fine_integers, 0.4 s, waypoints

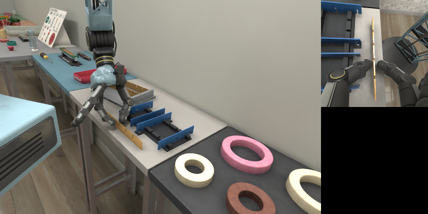R 451 -88 916, -44 -42 -80, -78 62 10, 11, tips 0 -19 176, 30 125 157, 0 16 178, -30 123 159. Camera -65 -345 1262, 87 19 -46, 26 -96 8
45142,-8840,91575,11225,-22471,2493,1101,0,-1855,17575,3034,12493,15682,0,1577,17791,-3034,12250,15901

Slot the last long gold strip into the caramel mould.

45176,-8845,91062,11248,-22494,2503,21,0,-1052,17577,3034,12435,15730,0,786,17799,-3034,12529,15633
